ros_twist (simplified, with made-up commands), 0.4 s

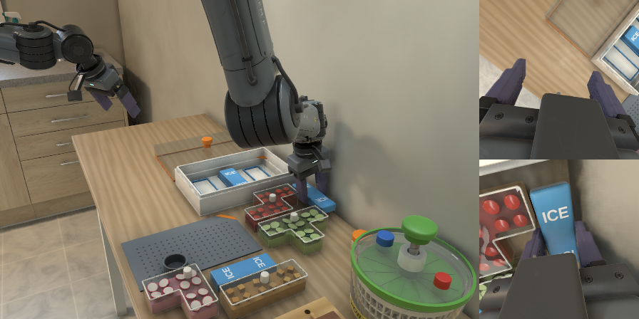R 449 -273 42, 17 -10 -98, 85 -49 19, 46. L 289 220 225, 50 0 -87, 0 -100 0, 94. Base. Camera -393 -587 575, 76 48 -45, 54 -84 0

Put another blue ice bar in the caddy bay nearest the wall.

right_twist: {linear: {x: 0.021, y: 0.076, z: 0.127}, angular: {x: 0.00, y: 0.00, z: 0.00}}
right_gripper: {position: 0.037}
left_twist: {linear: {x: 0.000, y: 0.000, z: 0.000}, angular: {x: 0.00, y: 0.00, z: 0.00}}
left_gripper: {position: 0.094}
cmd_vel: {linear: {x: 0.000, y: 0.000}, angular: {z: 0.000}}
